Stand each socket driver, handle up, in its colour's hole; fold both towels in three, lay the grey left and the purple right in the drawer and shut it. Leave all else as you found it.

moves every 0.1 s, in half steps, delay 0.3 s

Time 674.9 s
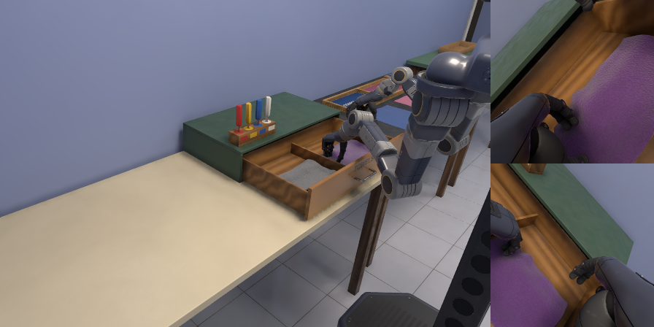C529 R627647618500600500411500546082t515498624i524596626m507595625r490540566l478539560e695641565 L596675587500600501546501411042t515482624i523425625m506425625r490460566l479461559e620643488

L501446496
R501498496 L504434495
L504424495
L504424493i499500500
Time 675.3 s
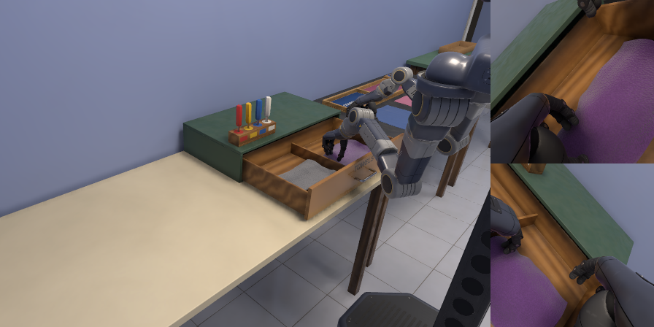C529 R626647618500600500411500546082t515498624i524596626m507595625r490540566l478539560e695642565 L596669586500600500546500411043t515482624i524425625m506424626r490460566l479461559e620642490

L504428493
L504444493
L504462495
L501480496
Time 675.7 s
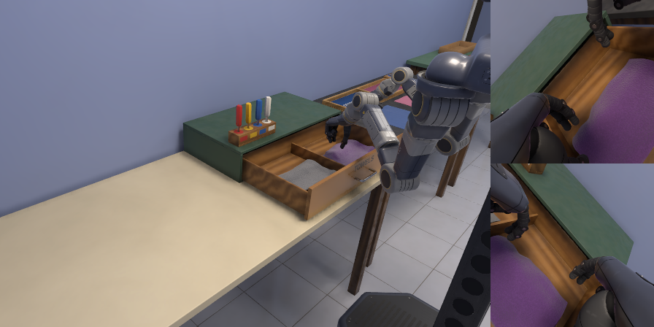C529 R627647618500600500411500546082t515498624i524596626m507595625r490540566l478539560e695642565 L597653586500600500546501411043t515482624i524425625m506424626r490460566l479461559e621640495

hold
hold
hold
R503492497t500508500i500493500m500491501 L517490484t500495500i500504500m500506499e511502497
